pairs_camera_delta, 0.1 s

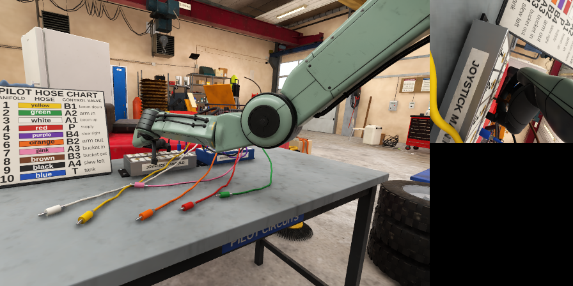R -222 14 849, 31 23 92, -94 -5 33, 1, tips 23 42 128, 24 70 130, 8 54 75, -13 52 67. Camera 1100, 4 -98 -18

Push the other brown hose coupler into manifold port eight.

position x=+1 y=+4 z=+0 rotation rx=-0.2 ry=+0.0 rz=-0.1 grip=-1 thumb thumb_x=+4 thumb_y=+18 thumb_z=-9 index index_x=+4 index_y=-18 index_z=-10 middle middle_x=+0 middle_y=+0 middle_z=+0 ring ring_x=+0 ring_y=+0 ring_z=+0
